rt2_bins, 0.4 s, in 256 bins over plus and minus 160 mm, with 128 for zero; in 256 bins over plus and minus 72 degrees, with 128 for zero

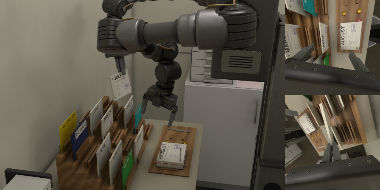R 526 -171 311, -20 13 -97, 95 -21 -23, 5. L 333 22 204, 22 -15 -96, -93 26 -25, 110. Base. Camera 101 1290 830, 21 -90 -38, -98 -22 0

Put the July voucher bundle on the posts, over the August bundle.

0 115 160 126 135 147 109 255 161 136 162 122 111 108 0 128 128 128
